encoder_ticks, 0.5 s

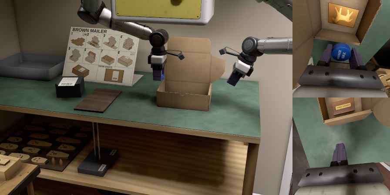R joints 17 55 -56 114 63 -60 -47, 334 -221 971, -2 42 -91, 100 3 0, 0. L joints 58 33 -106 113 50 -73 3, 336 105 967, 0 0 -100, -100 -5 0, 49. Torso joints 740. Base. Camera -1067 -268 1468, 88 27 -39, 29 -96 -1
2245,2676,1413,3350,2767,1370,1516,0,2706,2419,842,3336,2620,1215,2086,49,740,0,0,2048

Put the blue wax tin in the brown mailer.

2244,2675,1413,3348,2766,1371,1515,0,2674,2211,861,3157,2640,1197,2111,45,741,0,0,2048
